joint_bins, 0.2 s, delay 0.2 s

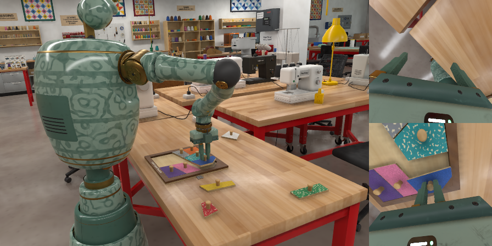R joints 26 90 -65 132 74 -67 18, 246 -387 52, 1 0 -100, 79 -62 1, 15. L joints 47 -17 38 96 29 -158 26, 484 335 135, 1 0 -100, 0 -100 0, 110. Torso joints 348. Base. Camera -747 -898 547, 82 50 -29, 50 -86 -5

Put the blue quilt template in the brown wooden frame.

128 127 128 127 127 128 128 0 128 128 128 128 128 128 128 255 128 128 128 128
